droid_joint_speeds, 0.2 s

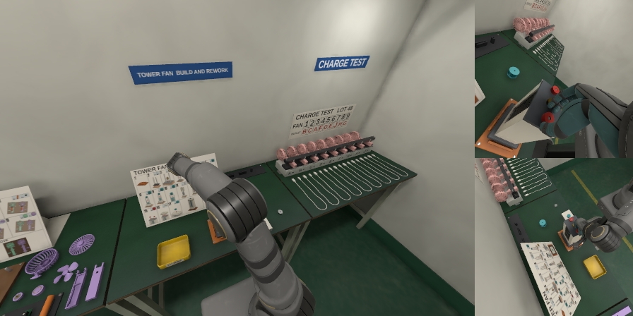R joints -32 25 -14 89 -25 88 127, 457 56 257, 1 0 -100, -22 -98 -1, 28, tips 12 19 104, 20 60 106, 5 59 105. Torso joints 569. Base. Camera 21 128 775, 75 -29 -60, -36 -93 0

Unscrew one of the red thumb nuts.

[0.23, 0.55, -0.19, -0.78, 0.82, 0.77, 1.05, 0.65, 0.000, 0.000, 0.000, 0.000, 0.000, 0.000, 0.000, 0.000, 0.000, 0.000, 0.000, 0.000, 0.00]
